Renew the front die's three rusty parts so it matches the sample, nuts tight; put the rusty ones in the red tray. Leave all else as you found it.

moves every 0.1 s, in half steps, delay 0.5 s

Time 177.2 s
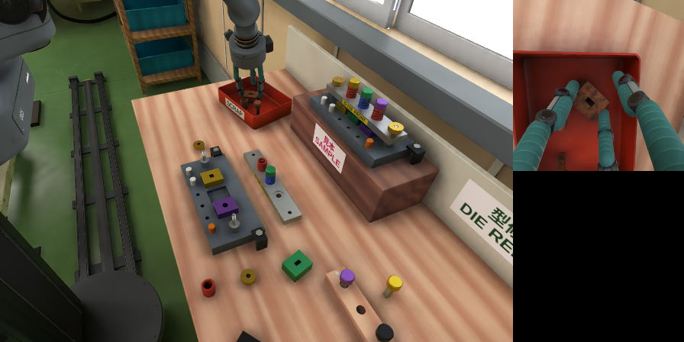C545 R497635482505594533514466593054e459526430

R498500500500498502510
R498500500500498502508
hold
hold
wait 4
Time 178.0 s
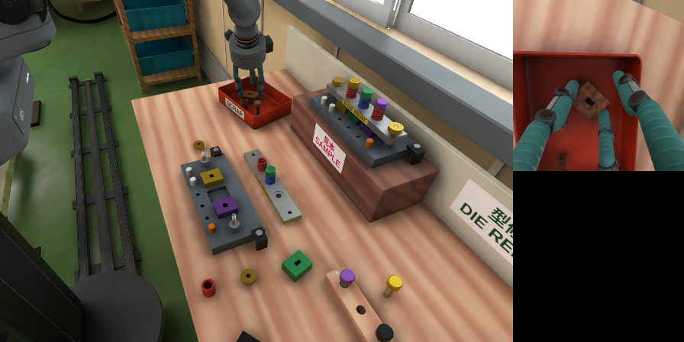C545 R497635482504594533514467593058e459526430

R500484500
R500464496500500500504
R502444482500498500500
R506436460500494500500
R511448430498490500500
R515468406498486500500
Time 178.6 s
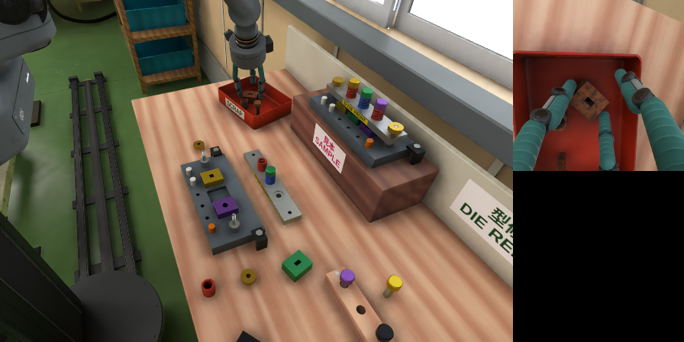C545 R497635481504594533514467593062e459526430

R517486394498482500500
R519496390498482502500e527484436
R515500392498482502500
R515502390496482500500
